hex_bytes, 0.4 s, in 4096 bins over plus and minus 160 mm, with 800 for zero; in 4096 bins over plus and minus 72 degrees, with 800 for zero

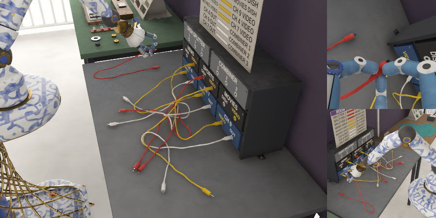R -54 669 1320, 64 71 29, 65 -30 -70, 10, tips 0 -14 132, 9 5 131, -13 6 132. Base. Camera 1628, 0 60 80, 100 1 0

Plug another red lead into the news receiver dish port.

7E9BEB8A47488A07DFFFF8007E68198148178147FB806818800800800
